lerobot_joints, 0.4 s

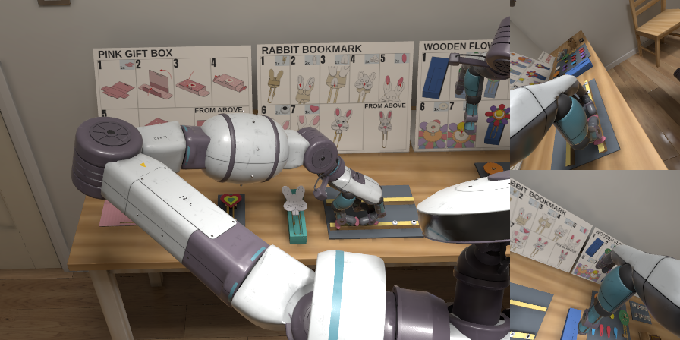R joints 137 38 -75 115 71 -97 73, 705 -51 293, 0 0 -100, 100 0 0, 119, tips 21 -14 152, 30 130 154, 6 130 155. L joints -29 117 53 129 105 -37 -23, 563 155 27, 0 0 -100, -25 97 0, 0, tips 24 -44 134, 27 -71 136, 9 -55 81. Torso joints 289. Base. Camera -373 231 1049, 72 13 -68, 17 -99 -1
{"right_j1.pos": 136.9, "right_j2.pos": 38.4, "right_j3.pos": -74.7, "right_j4.pos": 114.9, "right_j5.pos": 71.3, "right_j6.pos": -97.1, "right_j7.pos": 72.7, "right_grip.pos": 100, "right_thumb_x.pos": 21.3, "right_thumb_y.pos": -13.6, "right_thumb_z.pos": 151.9, "right_index_x.pos": 29.9, "right_index_y.pos": 129.6, "right_index_z.pos": 153.6, "right_middle_x.pos": 5.7, "right_middle_y.pos": 130.2, "right_middle_z.pos": 154.5, "left_j1.pos": -28.6, "left_j2.pos": 116.7, "left_j3.pos": 53.4, "left_j4.pos": 128.6, "left_j5.pos": 104.8, "left_j6.pos": -37.3, "left_j7.pos": -22.7, "left_grip.pos": 0, "left_thumb_x.pos": 23.8, "left_thumb_y.pos": -44.0, "left_thumb_z.pos": 133.6, "left_index_x.pos": 27.0, "left_index_y.pos": -70.6, "left_index_z.pos": 135.6, "left_middle_x.pos": 8.6, "left_middle_y.pos": -55.0, "left_middle_z.pos": 80.8, "t1.pos": 289.2, "forward.pos": 0.0, "left.pos": 0.0, "turn_left.pos": 0.0}

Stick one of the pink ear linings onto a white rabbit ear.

{"right_j1.pos": 136.9, "right_j2.pos": 38.3, "right_j3.pos": -74.7, "right_j4.pos": 114.9, "right_j5.pos": 71.3, "right_j6.pos": -97.1, "right_j7.pos": 72.7, "right_grip.pos": 100, "right_thumb_x.pos": 21.2, "right_thumb_y.pos": -13.5, "right_thumb_z.pos": 151.9, "right_index_x.pos": 30.0, "right_index_y.pos": 129.5, "right_index_z.pos": 153.6, "right_middle_x.pos": 5.7, "right_middle_y.pos": 130.2, "right_middle_z.pos": 154.5, "left_j1.pos": -25.4, "left_j2.pos": 112.0, "left_j3.pos": 53.7, "left_j4.pos": 126.5, "left_j5.pos": 108.4, "left_j6.pos": -41.6, "left_j7.pos": -25.1, "left_grip.pos": 0, "left_thumb_x.pos": 24.8, "left_thumb_y.pos": -46.0, "left_thumb_z.pos": 132.6, "left_index_x.pos": 28.0, "left_index_y.pos": -68.6, "left_index_z.pos": 134.6, "left_middle_x.pos": 8.6, "left_middle_y.pos": -54.9, "left_middle_z.pos": 84.5, "t1.pos": 289.2, "forward.pos": 0.0, "left.pos": 0.0, "turn_left.pos": 0.0}
